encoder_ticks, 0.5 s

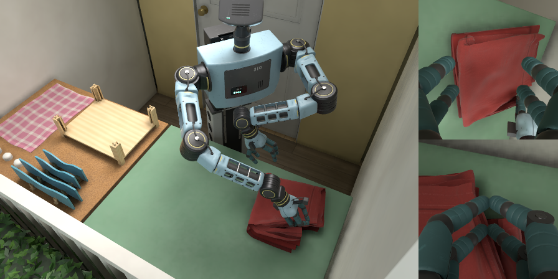R joints 75 19 -102 69 -101 31 -87, 603 22 91, 38 49 -79, 79 -61 1, 0, tips 19 -6 131, 19 8 131, -19 6 132, -19 -8 132. L joints 89 -2 -102 107 -103 106 162, 335 -9 186, 28 37 -88, 54 70 47, 70, tips 19 43 131, 19 -43 131, -19 -43 131, -19 43 131. Torso joints 745. Base. Camera 1121 -461 1282, -65 18 -74, 33 94 -6
2897,2260,889,2838,903,2403,1055,0,19,-6,131,19,8,131,-19,6,132,-19,-8,132,3055,2027,890,3266,872,3253,3891,70,19,43,131,19,-43,131,-19,-43,131,-19,43,131,745,0,0,2048

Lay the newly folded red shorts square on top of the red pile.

2867,2240,907,2763,960,2394,958,0,19,2,128,19,-2,126,-19,-7,126,-19,2,126,3055,2027,890,3266,871,3253,3891,70,19,43,131,19,-43,131,-19,-43,131,-19,43,131,745,0,0,2048
